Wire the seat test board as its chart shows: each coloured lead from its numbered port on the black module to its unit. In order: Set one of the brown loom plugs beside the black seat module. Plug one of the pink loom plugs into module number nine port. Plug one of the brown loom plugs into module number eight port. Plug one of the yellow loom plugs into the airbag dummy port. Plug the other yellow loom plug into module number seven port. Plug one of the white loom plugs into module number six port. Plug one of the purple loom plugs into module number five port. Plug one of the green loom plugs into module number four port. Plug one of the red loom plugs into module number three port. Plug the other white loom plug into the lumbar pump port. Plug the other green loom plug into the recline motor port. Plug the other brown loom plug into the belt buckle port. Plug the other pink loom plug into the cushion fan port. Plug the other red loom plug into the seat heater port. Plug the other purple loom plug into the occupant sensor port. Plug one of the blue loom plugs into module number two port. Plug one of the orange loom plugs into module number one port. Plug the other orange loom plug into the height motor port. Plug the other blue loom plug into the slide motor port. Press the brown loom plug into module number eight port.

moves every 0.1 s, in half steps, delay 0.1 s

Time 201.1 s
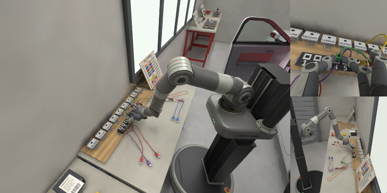C541 R465717446430560539537484591013t500480676i530595676m500516678r470595676e536583389

R499500498
hold
R497500497499502498500
hold
R500498500500500500500
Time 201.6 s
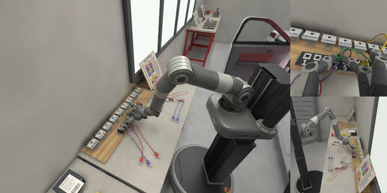C541 R465717445431561539537484591013t500480676i530595676m500516678r470595676e536583390

hold
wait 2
R500502500500498500500
R500504500500496500500
R500506503500494500500
R501508502500494500500
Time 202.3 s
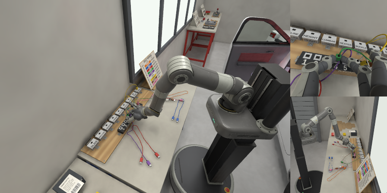C541 R465717445430561538536484592013t500480676i530595676m500516678r470595676e536583391

R500510500500494500500
R500510500
hold
Rt500508497m500489496
Rt500509496m500487495
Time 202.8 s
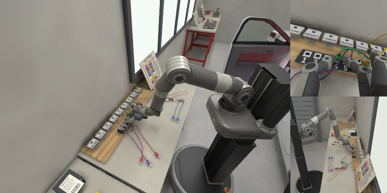C541 R465719446429561535532484593013t500480676i530595676m500516677r470595676e535584393

Rt500511496m500485494
Rt500512495m500483493
Rt500513495m500481492
R500504500t500516493i500501499m500477490r500501499
R499510498500508500500t500522490m500468484
R496516498500514500500t500523489m500467483
R496520498499514498500r500499500
R497522500499510498500i500499500e496524473
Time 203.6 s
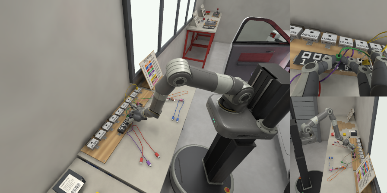C541 R465720445431560540538484591011t500481675i530595676m500515677r470596676e535586390

R497528503499506498500e493526482
R497530503
R497530505
hold
hold
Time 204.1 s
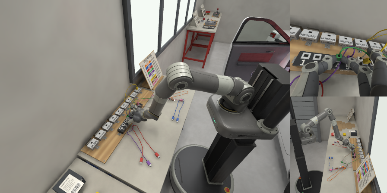C541 R465721445432560542541484590011t500482675i530594676m500516677r470594676e534588386

hold
hold
hold
hold
hold
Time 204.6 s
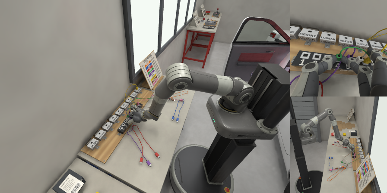C541 R465722445432560542541484590011t500482674i530595676m500516677r470594676e534589386

hold
R498506501
R500494500t500521491i500500501r500501500
R499494498t500515494i500508497m500475489r500508497
R499494498t500504499i500519490m500491497r500520489
Rt500497501i500525484m500503501r500522487
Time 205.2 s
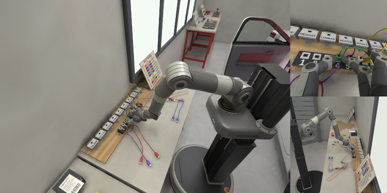C541 R465721445433561542542484590011t500482675i530597675m500516677r470596675e535588387

Rt500496501i500522484m500505501r500519487
Rt500496500i500515488r500514489
Ri500507494m500504500
R498500501m500504500
R498498501t500499500
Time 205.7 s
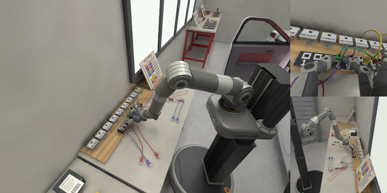C541 R465721444433561542542484590019t500477676i530625657m500519678r470623658e535587386

R503488500t500501500
R506476501498500501500t500501500m500503501
R499476508487492506500m500501501e504472540
R491482518475484510500m500499500e499476581
R492490519472482510500t500505500m500495500e498482584
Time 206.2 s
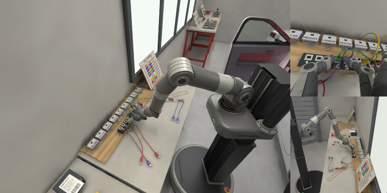C541 R465717445431561538540489591022t500477676i530625657m500523678r470624657e536583390

Rm500494500
R499502498494496502500
R496510495t500501500m500499500
R498516504t500505498i500498502m500492497r500498502
R501518504t500501500i500500501m500498500r500501500
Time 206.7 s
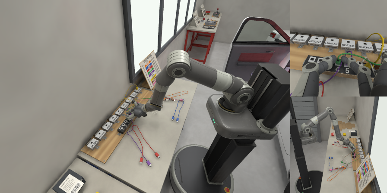C541 R463716446425562524533503594012t500482676i530625656m500517678r470624657e536581401

R500518500t500504499i500498502m500494498r500499501
R499520498t500509497i500495504m500487495r500494505
R500522500i500492507m500488495r500491507
Rt500504499i500493505m500495499r500493505
Rt500505499i500497502m500494498
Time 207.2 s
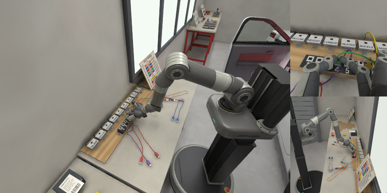C541 R463718447424561525533502594004t500484675i530618663m500511676r470617663e534584401

Rt500505498i500498501m500493497r500499501
Rt500507498i500494504m500492497r500499501
Ri500492505m500490496r500498502
Rt500508497i500492505m500489496r500496503
Rt500509497i500492505m500488495r500495504
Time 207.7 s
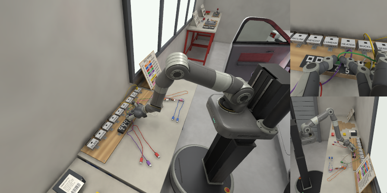C541 R463718447425561525533502594004t500484675i530611668m500511676r470615665e534584401

Ri500492505r500494504
Ri500492505
hold
Ri500496502r500492505
hold
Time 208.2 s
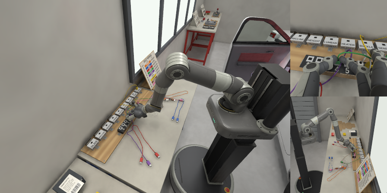C541 R463718447425561525533502594004t500484675i530601674m500511676r470614666e534584401

R498518501t500508497r500494504
R498508501t500506498i500506497m500493497r500498501
R500496500t500501500i500516490m500500501r500505496
R506488498t500497501i500520486m500505502
R513480497t500493501i500519485m500509502r500506495
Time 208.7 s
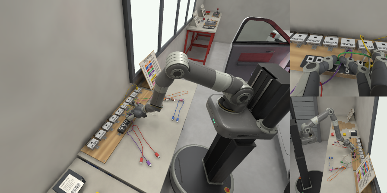C541 R463718447425562525534503594004t500484675i530606671m500511676r470613666e535583401

R525478493t500490501i500513490m500511501r500510492e511478491
R530478489500500500500t500493500r500508494
R512478490499512496500t500496500i500502498m500504500
R493476495498520494500
R489484496499514496500
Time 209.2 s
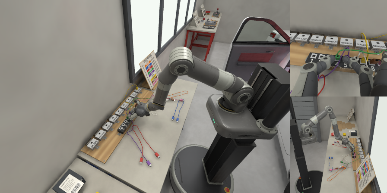C541 R468712445427563527536503593023t500476676i530625656m500522678r470625657e538576398

hold
R500500500500502500500
R500500500
hold
hold
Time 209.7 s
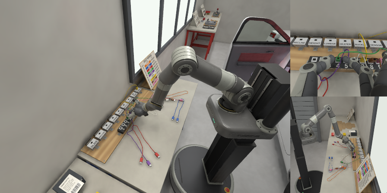C541 R467710445430564531543503590024t500476676i530624657m500522678r470623658e540574394

hold
R495508504t500501500m500499500
R491516505t500506498i500498502m500490497r500499500
R487522506499500498500t500503500i500500501m500497500r500501499
R485524507t500504499i500499502m500494498r500501499
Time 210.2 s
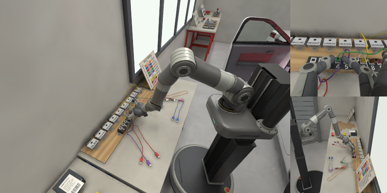C541 R466712446430564531543503590017t500478675i530624657m500518677r470621660e539576395

R491516505t500510497i500495505m500486495r500500499
R497506503t500503501i500500499m500497501r500504496
R498508501t500502501i500501498r500504496
R498514501t500498501m500504502
R497516503t500509497i500501499m500487495r500502498
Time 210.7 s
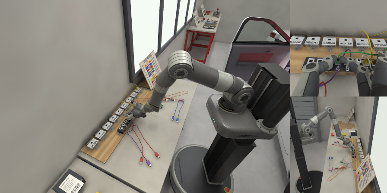C541 R464716446430565531543503590007t500483675i530620661m500513677r470620662e537580396

R496516501t500501501i500505495m500501501r500505495
R497518500t500504499i500504497m500495498r500504497
R497522500t500507498i500499501m500489496r500499500e492520493
R498522501i500495504m500490496r500495504
Rt500505498i500491507m500490497r500492506
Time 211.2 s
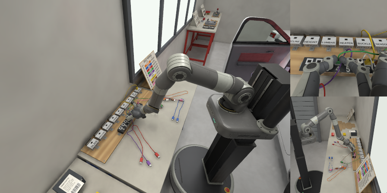C541 R463718447430564531543503590003t500485675i530620661m500511676r470619662e535583396

Ri500491507r500492506
Ri500493505r500492506
Rt500506498i500494504m500489496r500492505
Rt500507498r500492505
Ri500496503m500488496
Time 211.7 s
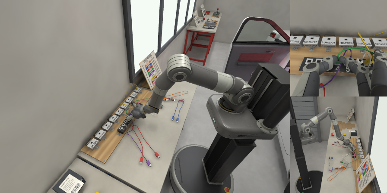C541 R463718447430564532543502590003t500485674i530610669m500511676r470610669e535583395

Ri500495503r500492505
Ri500496502r500492505
Ri500499501
Ri500497502m500489496r500495503
hold
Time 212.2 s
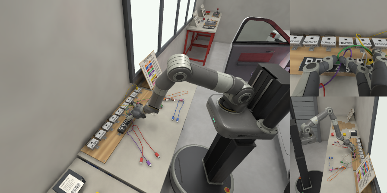C541 R463718447430564532543502590002t500485674i530607671m500510676r470605672e535583395

Rt500506498i500499501m500490496
Rm500491497
hold
Ri500502499
R499520498r500497502
R500508500t500504499i500505496m500495498r500503498
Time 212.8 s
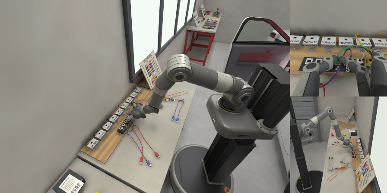C541 R463718447430564532543502590002t500485674i530607671m500510676r470605672e535583395

R500496500t500500501i500510493m500501500r500511492
R506488498t500497501i500517486m500506501r500513491
R515482496t500494501i500518486m500509502r500514490
R524478491t500490501i500512490m500511502r500512491
R530480486t500493500
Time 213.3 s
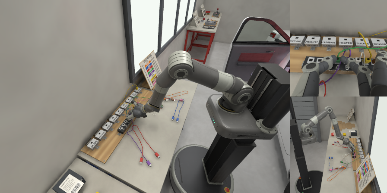C541 R465715446430565531543502590012t500481676i530620661m500517678r470619662e537580396

R529496479
R524512475
R521520475
R520518476
R513510484
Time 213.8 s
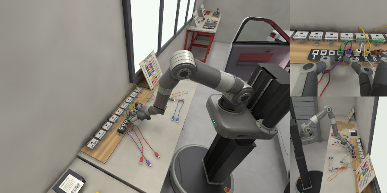C541 R473716440430565531543503590024t500476676i530624657m500523678r470624657e539578392

hold
hold
hold
hold
R491500508507500499500m500498499e498510478
R480500516515500496500t500501500e497522461
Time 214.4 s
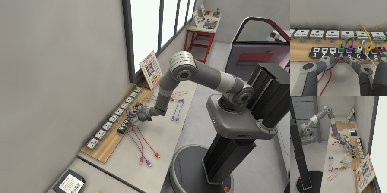C541 R474717439430565531543503590024t500476676i530624657m500523678r470625657e538578391

R474506519519500495500m500499500
R472510520522500495500
R477516519517500496500
R482518512510500497500
R486514509
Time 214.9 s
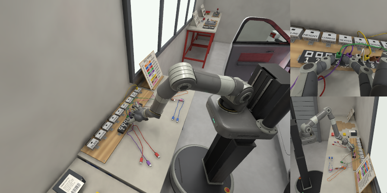C541 R467719444433562541542486590022t500477675i530624657m500521678r470625657e537587381

R491510505501500502500
hold
R498504504m500503501
hold
Rm500504501
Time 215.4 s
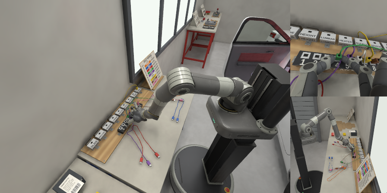C541 R465721445433561542542484590019t500477675i530624657m500519677r470625657e535590380

Rt500503500m500503501
Rt500504500m500502501
hold
Rt500504500
Rt500504500
Rt500503499i500499500m500495499r500498502
Rt500507497i500496504m500488496r500493506
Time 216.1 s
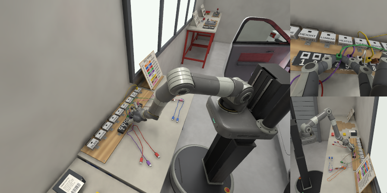C541 R465721445433561542542484589015t500481676i530624657m500518677r470625657e535590380

Rt500511495i500492507m500481492
Ri500491507m500483493r500492506
Rt500512495i500491507m500482493r500492506
Ri500493505r500492506
Ri500494504r500492505
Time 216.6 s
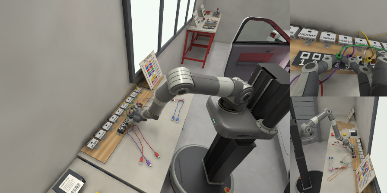C541 R465721445432561542542484590012t500481675i530614666m500516676r470615664e535590380

Rr500492505
Ri500496503m500483493r500492505
Ri500495503r500492505
Ri500496502r500492505
R498498501i500499500r500494503
